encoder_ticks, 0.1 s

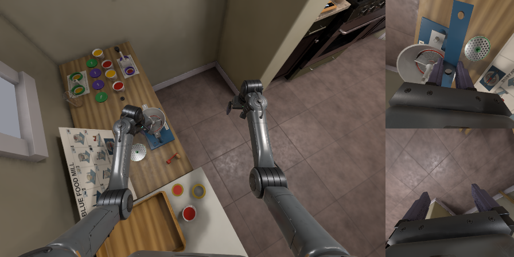R joints 32 -1 -1 63 -5 -95 7, 608 -220 270, 0 0 -100, 0 100 0, 94. L joints 15 2 8 76 -21 -91 54, 511 279 190, 0 0 -100, -65 76 0, 29. Torso joints 729. Base. Camera 216 2 1013, 36 2 -93, 4 -100 0
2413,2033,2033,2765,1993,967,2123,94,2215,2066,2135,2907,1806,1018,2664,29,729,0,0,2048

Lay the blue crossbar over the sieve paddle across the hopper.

2413,2033,2034,2764,1993,966,2123,94,2297,2089,2154,2816,1759,1024,2578,0,729,0,0,2048
